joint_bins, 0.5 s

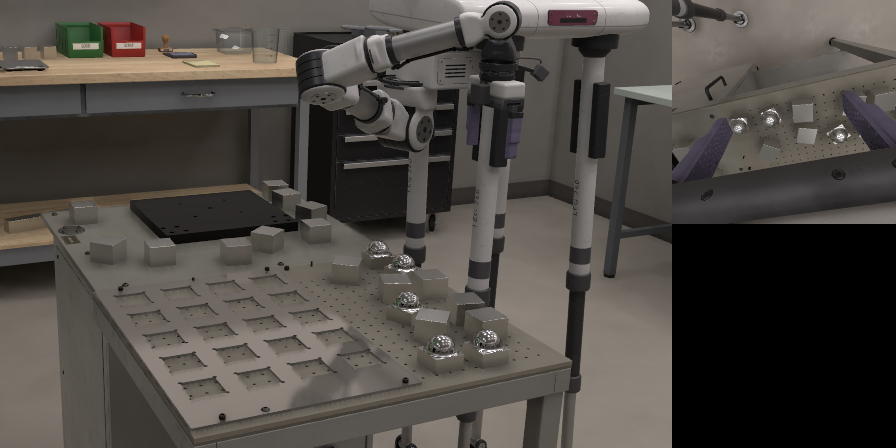R joints -23 111 -64 105 -62 108 -42, 305 411 266, 0 0 -100, 0 100 0, 110. Torso joints 542. Base. Camera 1338 1799 619, -44 -85 -29, -89 45 4

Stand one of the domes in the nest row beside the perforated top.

129 127 128 129 128 128 127 255 128 141 124 130
